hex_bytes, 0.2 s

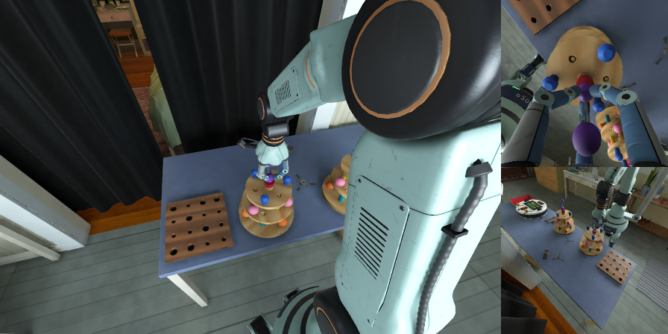R 63 504 420, 2 100 0, 70 -1 71, 16, tips 0 -14 147, 15 9 146, -14 8 147. Base. Camera 745, 0 74 67, 100 0 0

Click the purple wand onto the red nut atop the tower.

8027FF806800800800FE780082F7D77C37DF7CD83E7D17C7800800800
